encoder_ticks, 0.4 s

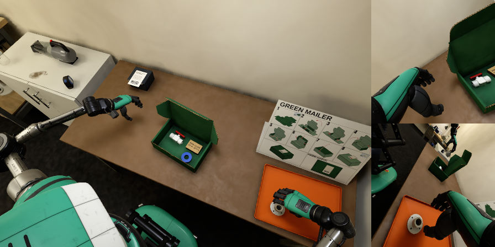R joints 55 55 -29 55 101 -97 -98, 519 -436 105, 10 10 -99, 6 99 11, 53, tips 15 13 124, 21 81 126, 4 81 126, -13 82 122, -27 84 110. L joints 55 89 -48 119 72 -47 41, 508 325 196, 12 -21 -97, -99 -3 -12, 63, tips 15 -8 124, 21 -86 125, 4 -86 125, -13 -86 122, -27 -88 109. Torso joints 239. Base. Camera 240 -224 1027, 36 32 -87, 56 -83 -7
2675,2678,1719,2670,3202,945,932,53,15,13,124,21,81,126,4,81,126,-13,82,122,-27,84,110,2670,3065,1501,3402,2868,1518,2520,63,15,-8,124,21,-86,125,4,-86,125,-13,-86,122,-27,-88,109,239,0,0,2048

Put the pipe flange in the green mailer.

2686,2673,1713,2656,3190,940,925,54,15,13,124,21,81,126,4,80,125,-13,82,122,-27,85,109,2670,3063,1501,3401,2867,1517,2519,63,15,-8,124,21,-85,125,4,-86,125,-13,-87,122,-27,-87,109,239,0,0,2048
